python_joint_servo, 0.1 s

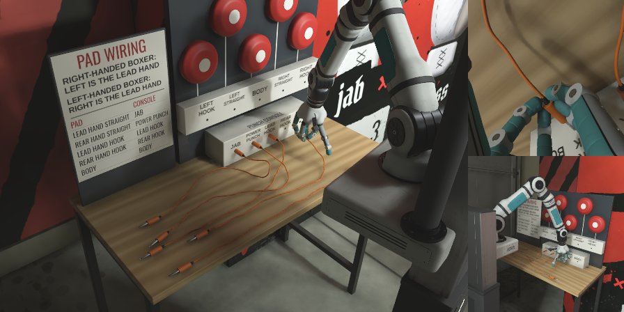R joints 31 42 108 6 20 -24, 533 -271 66, 17 -6 -98, 96 -21 18, 88, tips 0 -119 127, 12 -4 147, 13 13 147, -13 14 147, -12 -4 147. Torso joints 761. Base. Camera -245 955 942, 56 -61 -56, -73 -68 1
arm.servo_j([0.538, 0.731, 1.891, 0.111, 0.343, -0.420])
arm.gripper.move(0.088)
arm.move_thumb(0.000, -0.119, 0.127)
arm.move_index(0.012, -0.004, 0.147)
arm.move_middle(0.013, 0.013, 0.147)
arm.move_ring(-0.013, 0.014, 0.147)
arm.move_little(-0.012, -0.004, 0.147)
torso.move(0.761)
base.move(0.000, 0.000, 0.000)

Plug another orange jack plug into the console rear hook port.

arm.servo_j([0.499, 0.796, 1.757, 0.048, 0.530, -0.364])
arm.gripper.move(0.073)
arm.move_index(0.013, -0.004, 0.147)
arm.move_middle(-0.001, 0.012, 0.142)
arm.move_ring(0.001, 0.013, 0.143)
